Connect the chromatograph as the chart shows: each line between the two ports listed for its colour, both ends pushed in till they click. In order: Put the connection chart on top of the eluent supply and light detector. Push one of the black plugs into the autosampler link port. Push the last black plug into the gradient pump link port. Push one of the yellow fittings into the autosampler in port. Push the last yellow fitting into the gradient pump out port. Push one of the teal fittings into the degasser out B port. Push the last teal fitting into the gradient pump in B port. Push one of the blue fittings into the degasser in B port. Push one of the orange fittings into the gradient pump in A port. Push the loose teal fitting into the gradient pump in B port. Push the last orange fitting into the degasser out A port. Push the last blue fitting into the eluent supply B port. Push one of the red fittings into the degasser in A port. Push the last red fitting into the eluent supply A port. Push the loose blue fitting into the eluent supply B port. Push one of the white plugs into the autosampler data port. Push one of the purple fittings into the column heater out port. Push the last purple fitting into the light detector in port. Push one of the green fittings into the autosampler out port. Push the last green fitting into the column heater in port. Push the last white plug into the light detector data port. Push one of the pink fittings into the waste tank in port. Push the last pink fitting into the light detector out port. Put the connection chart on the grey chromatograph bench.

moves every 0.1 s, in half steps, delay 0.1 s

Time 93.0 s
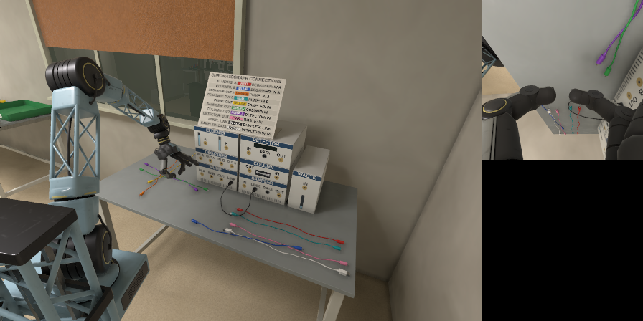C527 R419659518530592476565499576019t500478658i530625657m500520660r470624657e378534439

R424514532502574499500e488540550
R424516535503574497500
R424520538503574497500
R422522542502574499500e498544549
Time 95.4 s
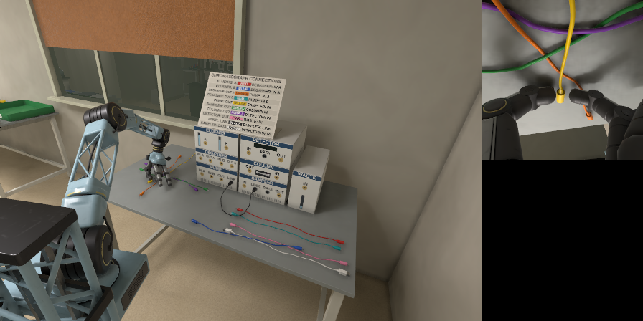C527 R375691553483592466578491438018t500479657i530625657m500520660r470624657e372576475

hold
hold
Rt500502501m500497500
Rt500503501m500495500
Rm500495500
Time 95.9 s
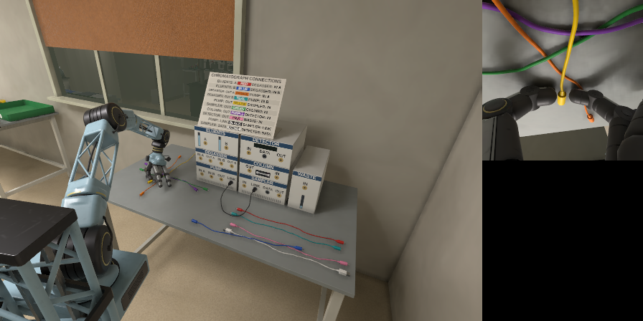C527 R375692553483593466578492438015t500480657i530625657m500518660r470624657e371575475

Rt500503501m500495500
Rm500495500
Rt500502501m500495500
Rt500500501m500496498r500500501
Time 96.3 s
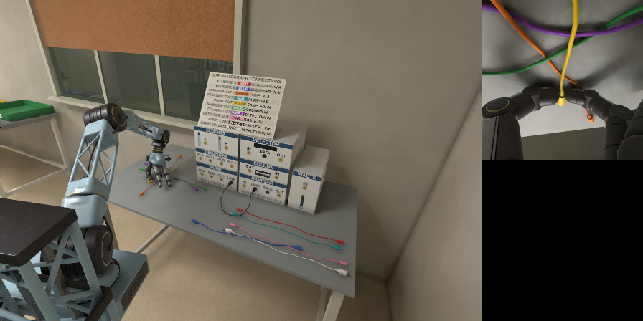C527 R375692553483593466578492438007t500483657i530625657m500513660r470624657e372576475

Rt500506497i500494505m500487492r500496504
Rt500512493i500493506m500479485r500493506
Rt500514492i500492506m500476483r500493506
Rt500515492i500492506m500475483r500492506
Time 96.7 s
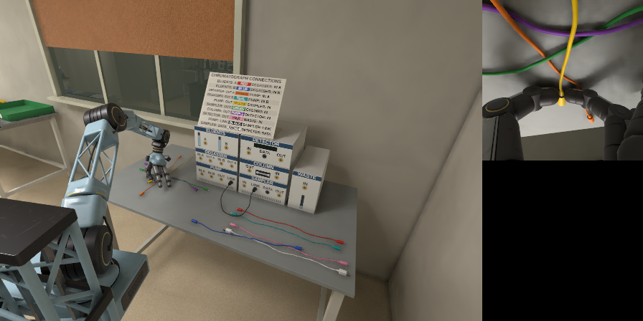C527 R375692553483593466578492438006t500483656i530620661m500512660r470620661e371576475

Ri500492506r500492506
R502502499i500492506r500492506
R500492500t500512494m500481489r500492505
R500486500t500510495i500492506m500485491r500492505
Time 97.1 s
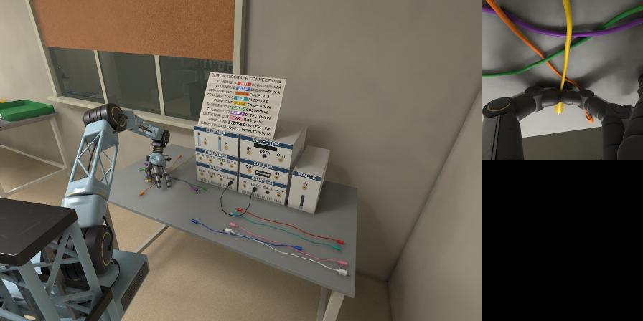C527 R376692553484592465578490438000t500486656i530617664m500507657r470611668e371576475

R500480500t500509496i500492505m500487493r500495503
R500476500t500507497i500492505m500490495r500497502
R500472500t500505498m500493497r500499500
R500466500t500503499m500497499r500501499
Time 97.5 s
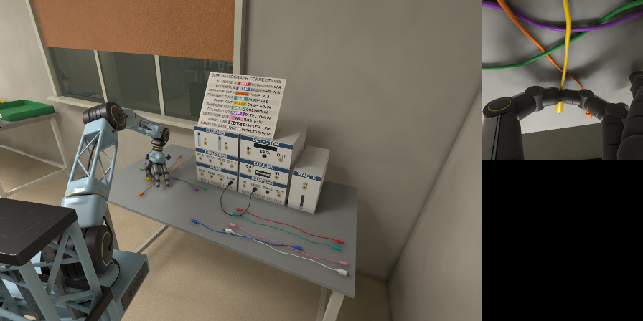C527 R375687553483592466578491438000t500485657i530606670m500507659r470604672e372573474

R500460500i500502499m500496499r500504497
R500466500i500503498m500495498
R502484499i500503498m500496498r500503498
Ri500503498r500503498
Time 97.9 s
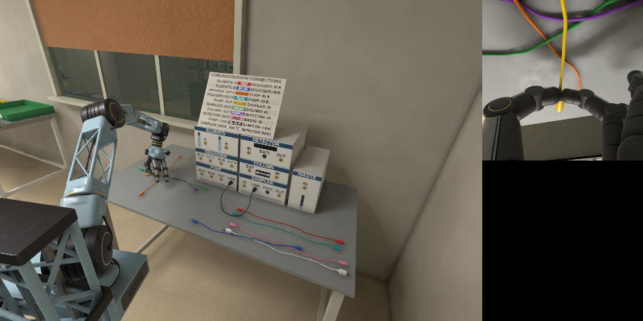C527 R375680553483592466578491438000t500485658i530607670m500507660r470607670e372570472

Ri500504498r500504498
hold
R500488497
R501466492i500502499r500501499
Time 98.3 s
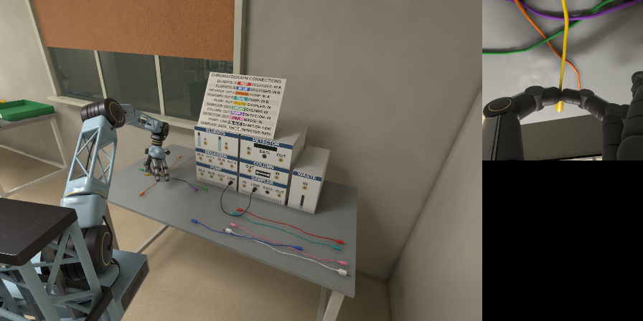C527 R375680553483592466578491438000t500485658i530612668m500507660r470612667e372570472

R501438483
R503416476500494500500i500503497
R505396472500484500500i500504497
R505382466500470500500
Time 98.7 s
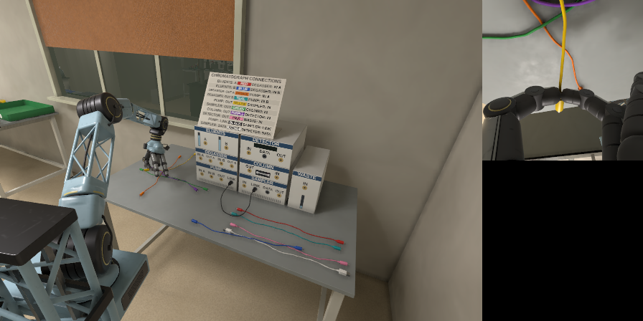C527 R376666549484593466580492440000t500485658i530613667m500507660r470612667e372560465

R507374465500460497500i500505496r500501499
R508372464500452497500i500503497r500502499
R514372464500446497500i500503498e515442447
R519372464500440497500r500502499e518442444
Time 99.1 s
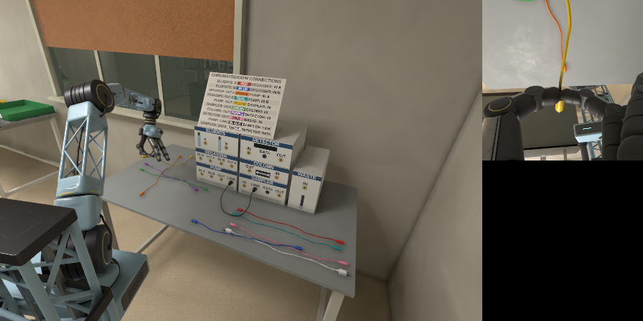C527 R378640541496593464594491466000t500485658i530615665m500507660r470614665e373546453

R522370465502436496500i500505496r500501499e511444440
R519372464502434496500r500501499
R524376463503432497500r500502499
R529380464502430499500
